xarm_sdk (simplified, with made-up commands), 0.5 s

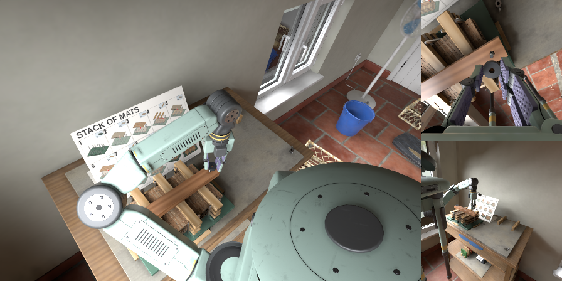R 371 -306 221, 0 0 -100, -87 -50 0, 28. Base. Camera 294 171 891, 13 -64 -76, -94 -31 11
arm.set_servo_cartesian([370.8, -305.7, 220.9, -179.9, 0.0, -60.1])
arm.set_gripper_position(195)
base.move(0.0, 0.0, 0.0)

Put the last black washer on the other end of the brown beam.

arm.set_servo_cartesian([378.3, -317.2, 194.9, -179.9, -0.1, -60.0])
arm.set_gripper_position(10)
base.move(-0.1, -0.1, 0.0)
